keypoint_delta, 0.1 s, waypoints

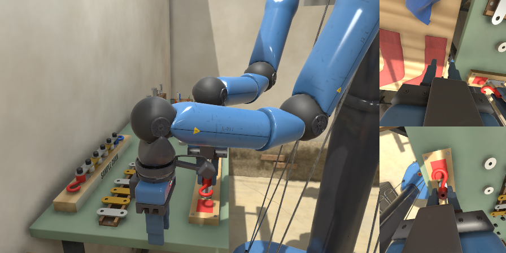R 46 380 614, 0 100 0, -99 0 13, 24. L -56 376 423, 0 100 0, 15 0 99, 32. Base. Camera 452, 0 36 93, 100 -1 0

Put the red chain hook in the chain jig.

R500518500476500504524500497 L500500501499500499500499499 B500500500
